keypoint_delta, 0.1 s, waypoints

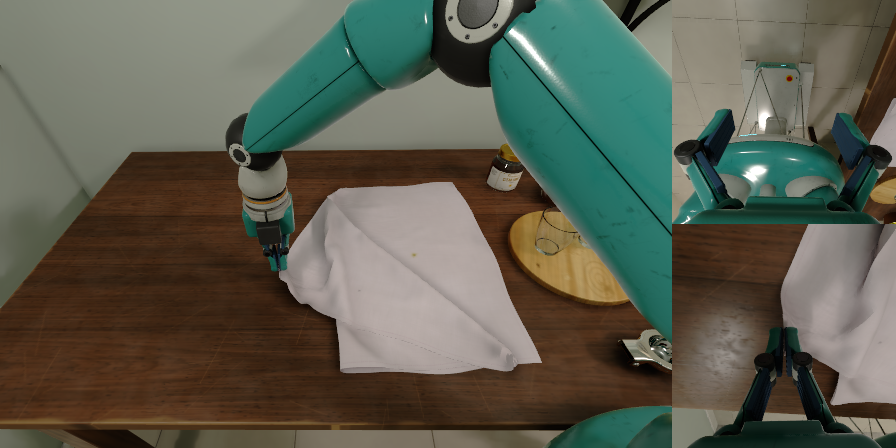R -107 448 376, 0 100 0, 99 0 13, 2. L -81 275 -97, 0 100 0, 1 0 100, 96. Camera 506, -1 69 72, 100 1 0

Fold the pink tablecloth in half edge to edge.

R521474515504500501495500500 L500500500
